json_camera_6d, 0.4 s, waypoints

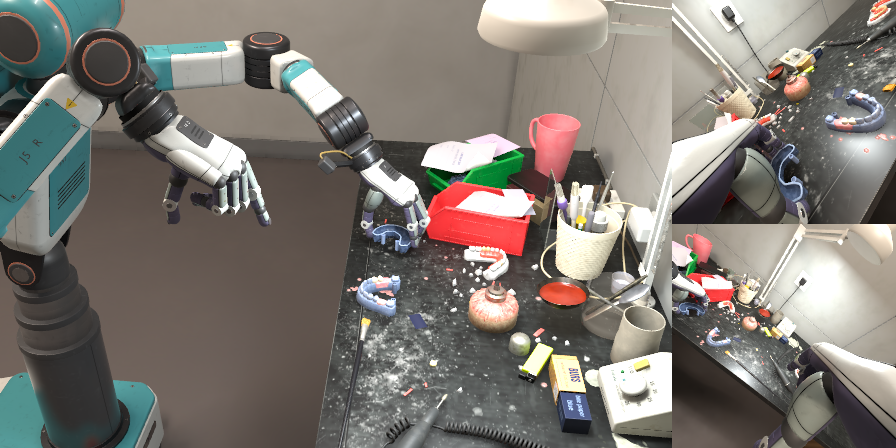R -141 -9 849, 0 84 54, 99 6 -9, 64, tips 15 -9 122, 16 103 119, 6 36 87, -9 32 79, -18 33 70. L 102 20 1261, 1 88 47, -91 -19 37, 69, tips 16 -5 123, 21 -91 122, 4 -88 123, -12 -82 120, -28 -83 106. Camera 735, 0 -84 -54
{"right": {"position": [-0.141, -0.009, 0.849], "rotation": [0.109, -0.538, 0.836, 0.994, 0.062, -0.090], "gripper": 0.064, "thumb": [0.015, -0.009, 0.122], "index": [0.016, 0.103, 0.119], "middle": [0.006, 0.036, 0.087], "ring": [-0.009, 0.032, 0.079], "little": [-0.018, 0.033, 0.070]}, "left": {"position": [0.102, 0.020, 1.261], "rotation": [-0.419, 0.430, -0.800, -0.908, -0.188, 0.375], "gripper": 0.069, "thumb": [0.016, -0.005, 0.123], "index": [0.021, -0.091, 0.122], "middle": [0.004, -0.088, 0.123], "ring": [-0.012, -0.082, 0.120], "little": [-0.028, -0.083, 0.106]}}

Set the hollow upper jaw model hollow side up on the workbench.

{"right": {"position": [-0.143, -0.008, 0.848], "rotation": [0.109, -0.538, 0.836, 0.994, 0.062, -0.090], "gripper": 0.042, "thumb": [0.015, 0.007, 0.118], "index": [0.015, 0.088, 0.117], "middle": [0.006, 0.036, 0.087], "ring": [-0.009, 0.032, 0.079], "little": [-0.018, 0.033, 0.071]}, "left": {"position": [0.099, 0.032, 1.269], "rotation": [-0.420, 0.441, -0.793, -0.907, -0.195, 0.372], "gripper": 0.054, "thumb": [0.015, -0.009, 0.123], "index": [0.021, -0.087, 0.122], "middle": [0.004, -0.086, 0.122], "ring": [-0.012, -0.081, 0.120], "little": [-0.028, -0.083, 0.107]}}
